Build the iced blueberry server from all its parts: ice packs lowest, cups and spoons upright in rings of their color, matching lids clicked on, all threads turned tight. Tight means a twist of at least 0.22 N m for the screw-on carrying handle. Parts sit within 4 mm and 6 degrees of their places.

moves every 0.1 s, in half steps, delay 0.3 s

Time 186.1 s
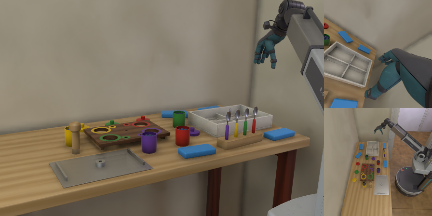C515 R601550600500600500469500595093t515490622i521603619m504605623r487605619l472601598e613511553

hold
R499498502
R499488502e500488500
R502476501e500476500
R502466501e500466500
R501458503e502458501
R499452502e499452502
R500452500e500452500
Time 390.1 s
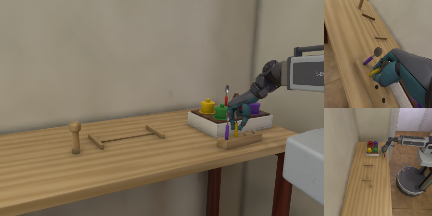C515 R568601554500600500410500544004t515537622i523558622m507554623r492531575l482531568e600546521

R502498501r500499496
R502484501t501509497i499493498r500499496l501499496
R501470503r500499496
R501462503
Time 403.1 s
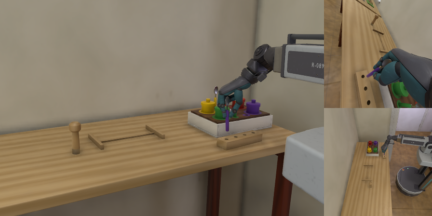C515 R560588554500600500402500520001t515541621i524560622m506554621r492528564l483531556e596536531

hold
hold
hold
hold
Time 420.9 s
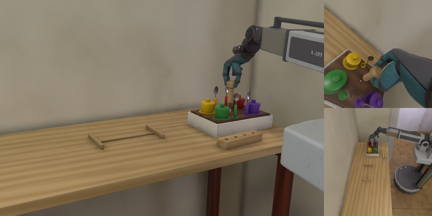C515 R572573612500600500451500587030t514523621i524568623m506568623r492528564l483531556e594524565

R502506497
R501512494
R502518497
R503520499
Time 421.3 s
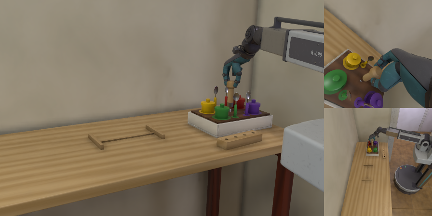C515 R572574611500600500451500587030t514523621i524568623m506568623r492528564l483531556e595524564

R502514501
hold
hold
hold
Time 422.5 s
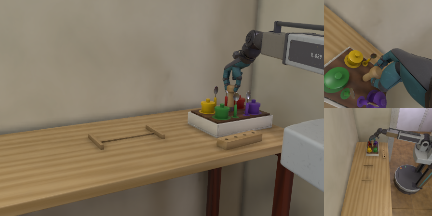C515 R572578610500600500451500587030t514523621i524568623m506568623r492528564l483531556e595528564

R502504501500534500500
R500504500498564499500
R500504500498592499500
R500504500500604500500
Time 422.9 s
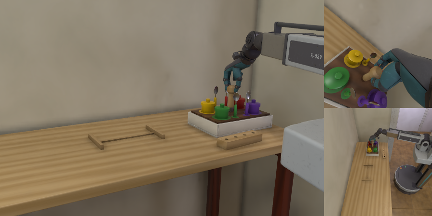C515 R572578610500600500459500591030t514523621i524568623m506568623r492528564l483531556e593528562

R500504500500608500500
R500504500498608499500
R499504502498608499500
R499504502498608499500
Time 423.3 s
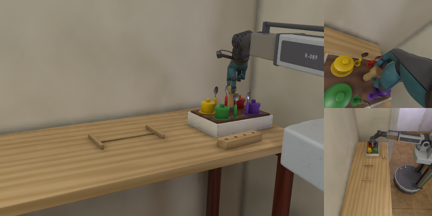C515 R572578610499600500525500597030t514523621i524568623m506568623r492528564l483531556e576528560

R499504502498606499500t505527490
R497504501498606499500
R499504502497604501500
R499504502497586501500
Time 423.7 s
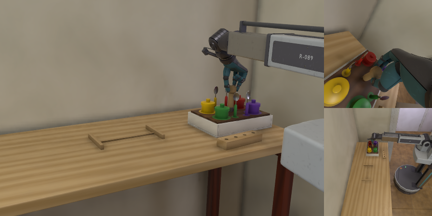C515 R573578610499600501587500549030t514523621i524568623m506568623r492528564l483531556e560528573

R498504503498564499500
R498504503498534499500
hold
R499504502499502502500
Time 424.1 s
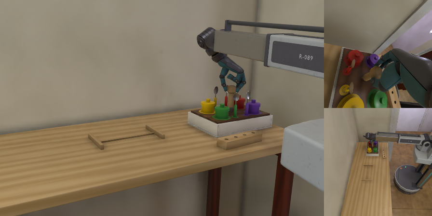C515 R573578610500600501598500482030t514523621i524568623m506568623r492528564l483531556e555528590

hold
R498504503t504521494i498488497m500489496
R498506503t501507498i499496499m500496499r500500499
R498508503499496502500t500499500i500501500m500501500r500500501
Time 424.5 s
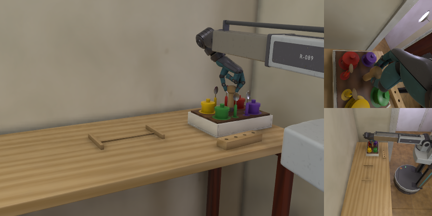C515 R573578610501600500596499473030t514523621i524568623m506568623r492528564l483531556e555528591

R498508503499484502500r499500500
R499508502500466500500t500499500r500500499
R499504502502436501500t500499500i500500499m500500499r500500499
R499502502502410501500t500497500i500502500m500502500r501500500
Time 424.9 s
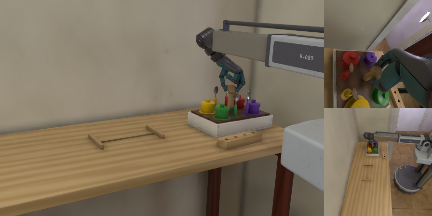C515 R572579610500600500597500478034t514522621i524570623m505570623r492528565l483531556e555528590

R500500500500400500500t500495500i500507500m500507499r500500503l500499504
R500498500500398500500i500508501m501508500r500500505l500499507
R502498501502396501500i500505500m501505500r499502509l499500506
R503500499503396499500t501500500l499501509
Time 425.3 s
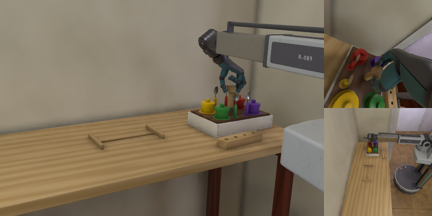C515 R572579610500600499593500537039t514519621i524573623m505573623r492528566l483531557e559529575

R503500499503396499500t501500501m500499500r500501504
R502500501502398501500r500502504l500501506
R502500501501398503500r500501503l500501504
R502500501501398503500
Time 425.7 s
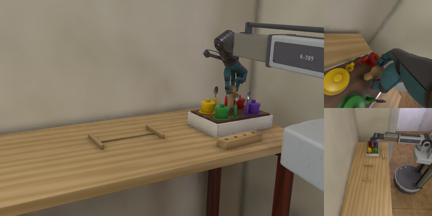C515 R572579610501600499531501595046t515517622i524578623m506578623r492530575l482531567e574529561

R503498502502398504500l500501502
R502498504501396503500
R501500503502396501500
R501500503501398503500
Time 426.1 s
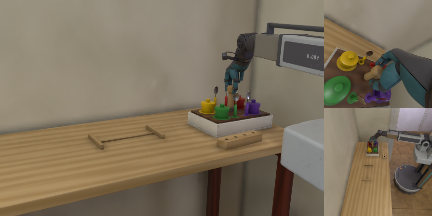C515 R572579610501600499465501594046t515517622i524578623m506578623r492531578l482532570e592529562

R502500501499398502500
R501498503499396502500
R501498503499396502500
R501500503497396501500
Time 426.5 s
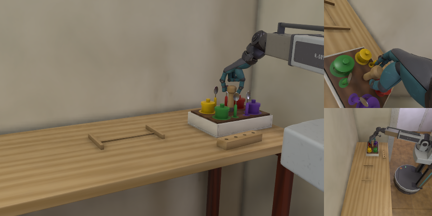C515 R572579610501600501409501542046t515517622i524578623m506578623r491531578l482532570e603529577

R501500503497396501500
R501500503497400501500
R502500501498418499500
R500500500498438499500t500501500i499498500m500499500
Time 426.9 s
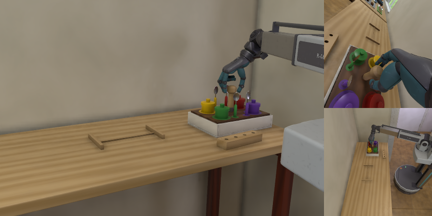C515 R572579610500600501406501466046t515517622i524578623m506578623r491531578l482532570e601528598

R500498500498466499500t500505500i499495500m500495500
Rt500508500i500492500m500492500
R502500501498500499500t500511500i500490500m500490500
R502500501498506499500t500504499i500499500m500498500
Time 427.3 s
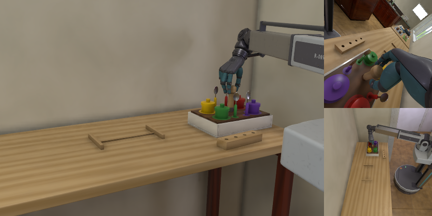C515 R572579610500600501431500428043t515518622i524576623m506576623r491531578l482532570e594528608

R502500501500518500500t501517495i499493499m500493498r500499497l501499498
R502500501500534500500t504531487i498485497m499485494r500499496l501499496
R500500500499562502500t505539481i497479494m499480491r500499496l502499496
R500500500499588502500t506537482r500499496l502500496
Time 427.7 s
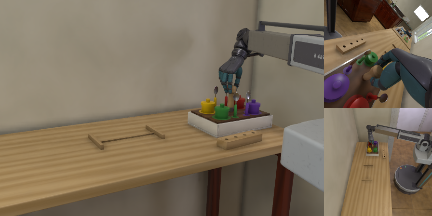C515 R572579610500600500427501432032t515524622i524572623m506571623r492531578l482532570e595528607

R500500500500600500500t505539480i497477493m500478491r500499496l502500496
R500500500502602501500i498477494r500499496l501499496
R499498502502602501500r500499496l501499496
R499500502502602501500t505539481i497478494m499479492r500499496l500499496
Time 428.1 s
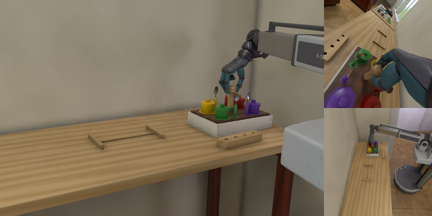C515 R573579610501600499400501494029t515526621i523570622m506569622r492530573l483531564e603529594

R498500499502602501500t506538482i496480494m499480492r500499496
R498500499502602501500t505535484i497481495m499482493r500499496l500500498
R499500502500602500500t505533486i498483496m499483494r500500496l500501498
R499500502501602498500t505531487m499484494
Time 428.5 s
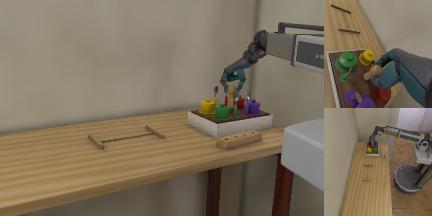C515 R573579610500600499419501558029t514525622i524570623m506569623r492529569l483530559e602529573

R497500501501602498500t505530488i497484496m499485494r500500497
R499500502501602498500t505529489i497485497r500500497
R498500503501602498500t505528489
R498500503501602498500m500486495l501500500
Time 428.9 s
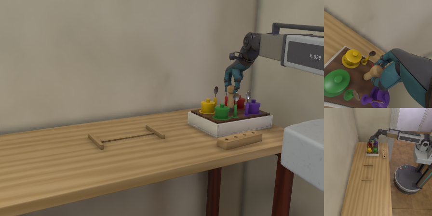C515 R573579610499600499482501598029t514525622i525570623m506570623r492528566l483531557e589529560

R499500502499604497500
R501500503499602497500
R500500504499602497500
R500500504498604499500
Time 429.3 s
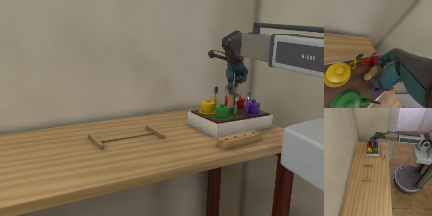C515 R572579610499600500557501582029t515525622i524570623m505569623r492528564l483531556e571529562

R500500504498602499500t505527490
R501500503497600498500
R501500503496584500500
R501498503496560500500m500487495
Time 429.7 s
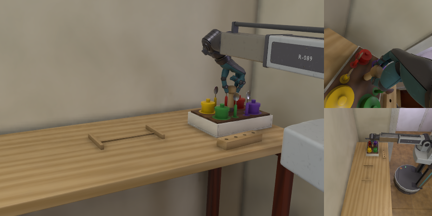C515 R572579610499600501598501520029t514525622i524570623m505569623r492528564l483531556e557529578

R501498503498534499500
hold
hold
Rt505528489m500486495
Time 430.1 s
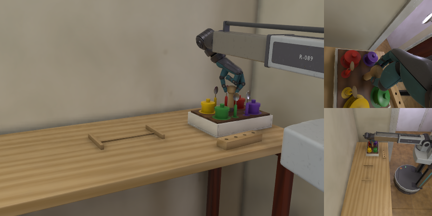C515 R572579610500600501596500473030t515525622i524570623m505570623r492528564l483531556e555529591

Rt504522493i498488497m500489496
Rt501508498i499496499m500496499r500500499
R501500503497496501500t500499500i500501500m500501500r500500501
R501500503497482501500r499500500
R501498503500464500500t500499500i500501500m500501500r500500499
R502500501500436500500r500500499
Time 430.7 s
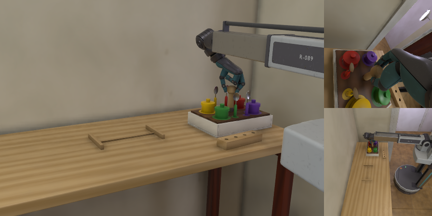C515 R572579610500600500596500473032t515524622i524571623m505570623r492528564l483531556e555529591

R502500501500412500500t500497500i500503500m500502500
R500500500501400498500t500493500i500506500m500507500r500500503l500499503
R501498498503396499500m501508500r500500505l499500505
R503500499502398501500t500496500m501505500r499502508l499501510
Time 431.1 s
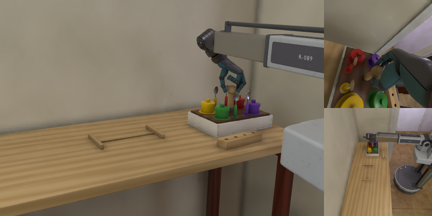C515 R572579610500600499598501518035t515522622i524573623m505572623r492528565l483531556e557529579

R503500499502398501500i500501500m501500500r499501506l500501509
R502500501502398501500t500501500l500500503
R502500501502396501500r500501503l500500504
R502500501502396501500r500501503l500500504
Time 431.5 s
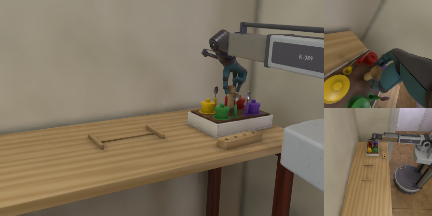C515 R572579610500600499557501582047t515516622i524578623m506579623r492529573l482531565e570529563

R502498501502398501500l500502505
R503498502502398501500r500501502l500501502
R503500502501398503500l500501502
R503500502499398502500
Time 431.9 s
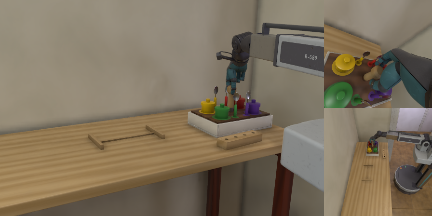C515 R572579610501600499483501599045t515517622i524578623m506578623r492530577l482531569e588529560

R501500503499396502500
R501500503499396502500
R501500503499396502500
R501500503499396502500
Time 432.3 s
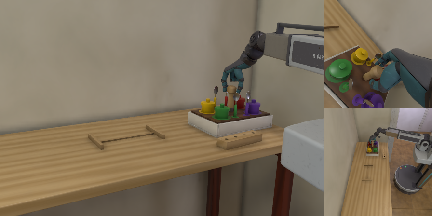C515 R572579610501600500419501559045t515517622i524578623m506578623r492531578l482532570e601529572

R501500503497396501500
R502498501497398501500
R502498501497400501500
R499500502497416498500
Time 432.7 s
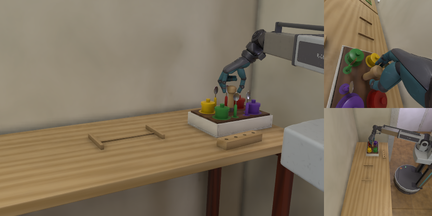C515 R572579610501600501401501485045t515517622i524578623m506578623r492531578l482532570e603529593

R499500502497438498500t500501500i500498500m500498500
R502498501497466501500t500505500i500495500m500494500
Rt500508500i500491500m500491500
R500500500498502499500t500511500i500492500m500495500
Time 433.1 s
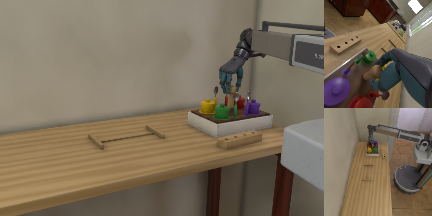C515 R572579610500600501428501430045t515517622i524578623m506577623r492531578l482532570e594528607

R500500500498506499500t500506500i500494500m500494500
R502500501500516500500t501505498i499495499m500496498
R502500501500534500500t503522492i498487497m499487495r500499497l501500498
R502500501500564500500t505536484i497479495m499480492r500499496l502499496
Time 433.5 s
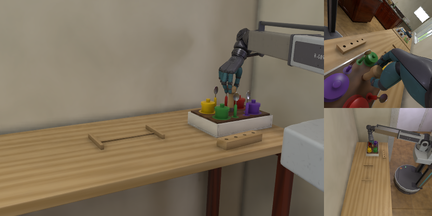C515 R572579610500600500430500428033t514523623i524571623m506571623r492531578l482532570e594528608

R502500501500590500500t506540481i497477494m499479491
R502500501502600501500t505540480i497476493m499478491r500499496l502499496
R500500500502602501500r500499496l501499496
R500500500502602501500t505538482m500480492r500499496l501499496
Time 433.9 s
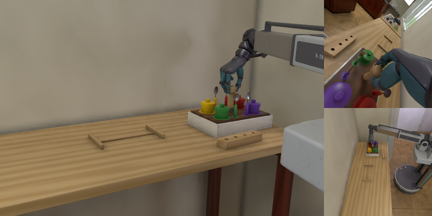C515 R572579610501600500406500466029t515525622i524570623m506569622r492530575l483531567e601529599

R500500500502602501500t505536483i498479494m501482492r500499496l501499496
R500500500502602501500t504533486i498481495m501483494r500499496l501500497
R500500500500602500500t504530488i498482496m500484495r500499496
R500500500500602500500t504528489i497484496m499486495r500499496l500500498
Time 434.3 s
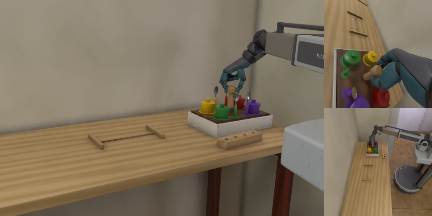C515 R572579610500600500409501542029t515525622i524569623m506569623r492529571l484530562e603529578

R500500500502602501500t504526490i497485497r500499496l500501498
R498500499503602499500t504524491i497486497m499487495r500500496
R497500501501602498500t503523492i498486497m500488496l500501499
R499500502500602500500l500501499
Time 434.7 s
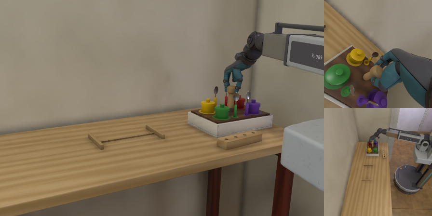C515 R573579610499600499464501593030t514525622i524570623m506569623r492528567l483530559e593529562

R499500502500602500500t503524492r499501498
R499500502499602497500t504526491i498485496m500487495r499501498
R499500502499604497500t504527490m500486495r500501498
R499500502498604499500t504528489i498484496
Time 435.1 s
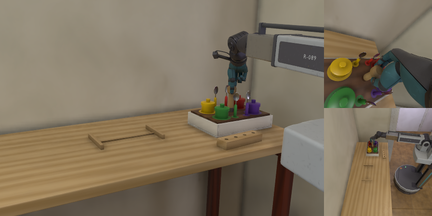C515 R573579610499600500548501588030t514524622i524570623m506569623r492529565l483531557e576529560

R499500502498602499500t505531488i498483496m500485494
R498500503497602498500t505533486i497482495m500483493
R498500503497600498500i497481495
R498498503498584499500t506533486
